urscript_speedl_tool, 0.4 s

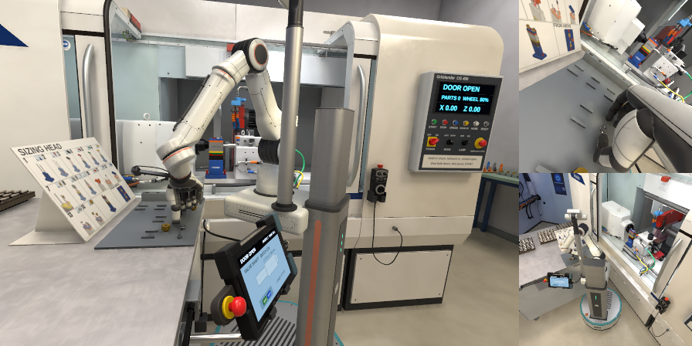R -268 347 829, -1 100 4, -14 -4 99, 17, tips 24 40 154, 24 94 156, 9 62 106, -14 57 94, -30 56 85. Base. Camera 1273, 1 20 98, 100 -4 0

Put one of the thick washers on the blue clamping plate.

speedl(in_tool([0.000, 0.000, 0.000, 0.00, 0.00, 0.00]), a=5)
rq_move(238)
set_thumb([0.000, 0.006, 0.000])
set_index([0.001, -0.016, 0.000])
set_middle([0.000, 0.000, 0.000])
set_ring([0.000, 0.000, 0.000])
set_little([0.000, 0.000, 0.000])
set_base([0.000, 0.000, 0.000])
